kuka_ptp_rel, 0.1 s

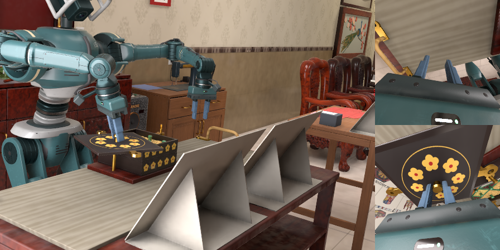R joints 105 50 -107 80 -69 73 -39, 557 -278 1043, 12 25 -96, -91 42 0, 25. L joints 107 69 -110 104 95 -84 2, 434 364 1001, -1 0 -100, -51 -86 1, 40. Torso joints 433. Base. Camera 1483 -1350 1406, -53 82 -22, 83 56 9

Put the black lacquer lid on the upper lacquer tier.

R: PTP_REL {A1 -0.90, A2 -1.98, A3 1.53, A4 1.46, A5 0.88, A6 1.67, A7 -6.98}
R: GRIP(0.0)
